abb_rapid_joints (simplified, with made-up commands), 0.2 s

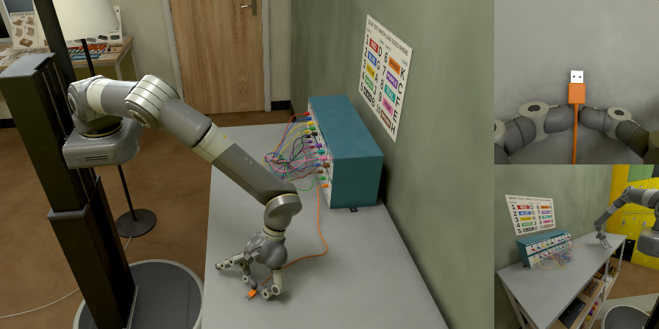R joints 54 70 29 76 141 -71 66, 505 -428 5, -29 -20 -94, -68 73 5, 4, tips 0 -15 157, 30 122 159, 0 13 160, -30 123 159. Torso joints 889. Base. Camera 477 -1133 893, 3 83 -55, 100 -7 -5
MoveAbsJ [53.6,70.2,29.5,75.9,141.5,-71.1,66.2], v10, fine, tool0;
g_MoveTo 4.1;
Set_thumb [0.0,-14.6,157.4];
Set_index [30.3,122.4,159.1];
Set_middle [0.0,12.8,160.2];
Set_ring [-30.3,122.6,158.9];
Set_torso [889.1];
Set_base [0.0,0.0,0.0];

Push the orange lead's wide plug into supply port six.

MoveAbsJ [53.3,70.0,29.0,76.8,140.4,-70.1,67.0], v20, fine, tool0;
g_MoveTo 0.0;
Set_thumb [0.0,-10.9,158.2];
Set_index [30.3,124.9,157.4];
Set_middle [0.0,8.2,159.9];
Set_ring [-30.3,124.5,156.9];
Set_base [0.2,0.0,0.0];
